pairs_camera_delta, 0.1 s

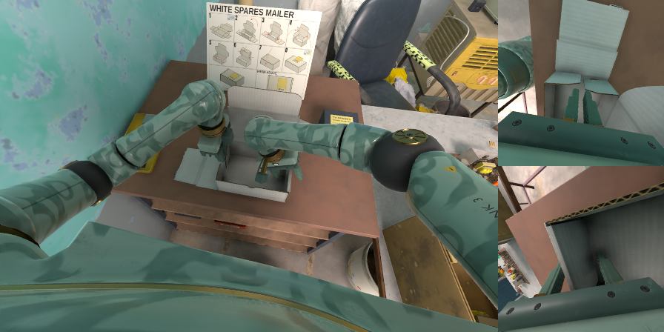R 126 32 650, 46 54 70, -86 8 50, 56. L -80 -31 615, 7 52 85, 23 -84 49, 10. Base. Head 13 59. Camera 612, 0 -51 -86

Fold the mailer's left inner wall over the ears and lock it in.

R: position x=+1 y=+1 z=-1 rotation rx=-0.2 ry=+0.8 rz=-0.2 | L: position x=+1 y=+1 z=-1 grip=-10 | base forward=+0 left=+0 turn_left=+0.0
